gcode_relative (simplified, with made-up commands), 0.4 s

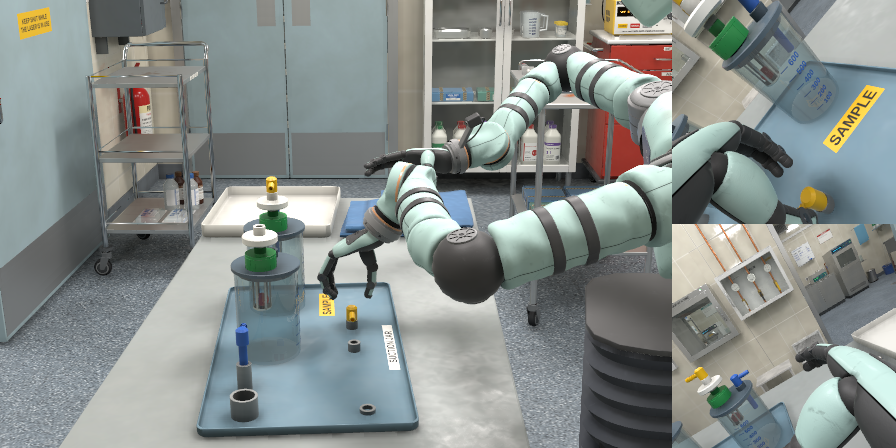R 522 -125 203, 34 91 -24, 94 -35 0, 81, tips 13 -28 91, 18 107 92, 3 108 93. L 555 101 67, 0 0 -100, -99 -12 0, 42, tips 12 -12 105, 18 -67 106, 3 -67 105. Base. Camera 223 1432 620, 25 -92 -30, -97 -25 -2

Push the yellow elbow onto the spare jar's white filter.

T1 G91 G1 X-0.2 Y0.5 Z0.2
T2 G91 G1 X-0.5 Y0.2 Z-6.2 A0.0 B0.0 C0.0 S42.4
T2 M100 (thumb) 1.0 -0.4 0.8
